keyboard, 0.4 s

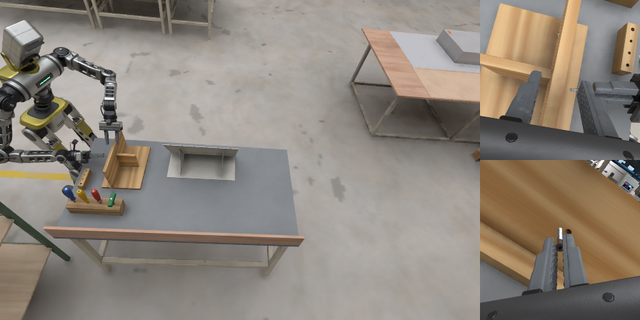R -692 1341 991, 99 7 14, 15 -71 -69, 8. L -609 1239 1010, 1 82 -58, -100 0 -1, 42. Base. Camera 1437, 8 79 60, 100 -10 0

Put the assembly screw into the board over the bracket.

R> d2 f11 s8 k8 e6 l4 x2
